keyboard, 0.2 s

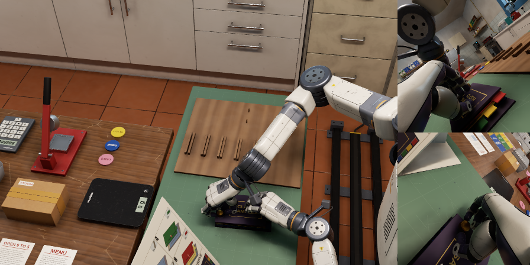R 16 1279 924, 1 100 1, -99 1 -15, 13, tips 17 27 107, 18 66 108, 7 43 73, -10 40 64, -22 39 58. L 126 1255 935, -56 71 43, 56 70 -44, 14, tips 15 -33 123, 21 -62 126, 4 -62 125, -12 -63 122, -28 -65 109. Base. Camera 1304, -3 71 71, 100 4 0

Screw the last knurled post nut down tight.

R> q16 x1 middle 0 0 1 ring 0 0 1 little 0 0 1 L> z29
